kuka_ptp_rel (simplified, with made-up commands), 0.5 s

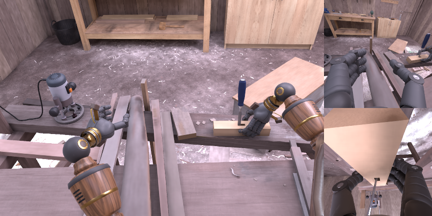R joints 33 46 68 71 -91 -151, 627 -508 831, 35 44 -83, -76 65 1, 48, tips 0 -37 145, 23 29 146, 0 29 147, -23 29 147. L joints 57 -7 65 50 -69 45, 816 -15 1064, 54 -80 -27, -83 -56 3, 55, tips 0 37 145, 23 -36 147, 0 -36 147, -23 -36 147. Torso joints 630. Camera 99 237 1711, 65 -40 -65, -58 -81 -8

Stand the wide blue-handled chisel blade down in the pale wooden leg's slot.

R: PTP_REL {A1 0.09, A2 -0.21, A3 0.06, A4 -0.19, A5 -0.05, A6 0.02}
R: GRIP(66.1)
R: SET_thumb({thumb_x 0.0, thumb_y -6.2, thumb_z 0.1})
R: SET_index({index_x 0.0, index_y 14.2, index_z 0.0})
R: SET_middle({middle_x 0.0, middle_y 10.5, middle_z 0.1})
R: SET_ring({ring_x 0.0, ring_y 10.1, ring_z 0.1})
L: PTP_REL {A1 0.02, A2 0.13, A3 0.01, A4 0.06, A5 0.03, A6 0.02}
L: GRIP(55.8)
